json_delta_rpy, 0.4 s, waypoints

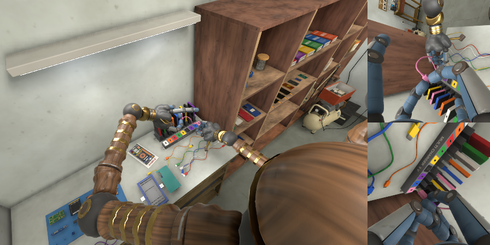R 698 -151 127, 86 -1 -50, 50 -11 86, 0, tips 0 33 116, 9 -1 176, 1 -8 151, -9 0 176. L 675 8 337, -17 -82 -55, -84 41 -35, 6, tips 0 12 161, 115 0 177, 0 -13 162, -116 0 177. Base. Camera 138 368 1020, 55 -38 -74, -59 -80 -3

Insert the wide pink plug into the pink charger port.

{"right": {"position": {"x": 56.0, "y": -57.3, "z": -9.9}, "rotation": {"roll": 0.6, "pitch": 0.9, "yaw": -3.6}, "thumb": {"thumb_x": 0.0, "thumb_y": 1.9, "thumb_z": 5.2}, "index": {"index_x": -19.3, "index_y": 0.6, "index_z": -12.9}, "middle": {"middle_x": -0.6, "middle_y": -12.5, "middle_z": -11.2}, "ring": {"ring_x": 19.4, "ring_y": 0.2, "ring_z": -13.0}}, "left": {"position": {"x": 47.9, "y": -48.2, "z": -42.3}, "rotation": {"roll": -6.8, "pitch": 13.8, "yaw": 20.5}, "grip": 0.00, "thumb": {"thumb_x": 0.0, "thumb_y": -12.0, "thumb_z": -10.1}, "index": {"index_x": -0.4, "index_y": 0.0, "index_z": 0.2}, "middle": {"middle_x": -1.0, "middle_y": 20.6, "middle_z": -17.3}, "ring": {"ring_x": 0.1, "ring_y": 0.0, "ring_z": 0.1}}, "base": {"forward": 0.0, "left": 0.1, "turn_left": 0.0}}
